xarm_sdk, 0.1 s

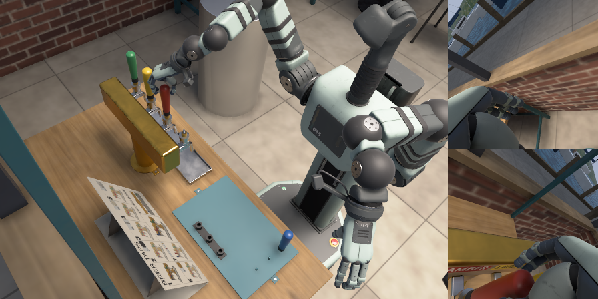R 474 -408 380, 0 0 -100, 71 -71 0, 38, tips 12 14 104, 20 65 106, 5 65 105, -9 33 55. L 499 303 541, 1 0 -100, -66 -75 0, 81, tips 13 10 103, 18 -89 104, 3 -89 105, -11 -90 102. Base. Camera 862 337 1237, -39 -43 -81, -80 60 7
right.set_servo_cartesian([473.9, -408.2, 380.4, -179.9, -0.1, 45.2])
right.set_gripper_position(403)
right.move_thumb(12.2, 13.9, 104.5)
right.move_index(20.2, 64.9, 105.7)
right.move_middle(5.4, 64.5, 104.9)
right.move_ring(-8.5, 33.5, 54.9)
left.set_servo_cartesian([498.8, 303.3, 541.3, -179.8, -0.4, -41.4])
left.set_gripper_position(850)
left.move_thumb(12.6, 10.3, 103.3)
left.move_index(17.7, -89.0, 104.3)
left.move_middle(3.4, -89.5, 105.3)
left.move_ring(-10.6, -90.1, 102.1)
base.move(0.0, 0.0, 0.0)

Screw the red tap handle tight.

right.set_servo_cartesian([473.7, -410.5, 380.7, -179.8, -0.1, 62.8])
right.set_gripper_position(405)
right.move_thumb(12.4, 13.3, 104.5)
right.move_index(20.2, 65.4, 105.7)
right.move_middle(5.4, 64.0, 104.8)
right.move_ring(-8.6, 33.6, 55.5)
left.set_servo_cartesian([498.2, 301.7, 542.2, -179.7, -0.4, -41.4])
base.move(0.1, 0.1, 0.0)
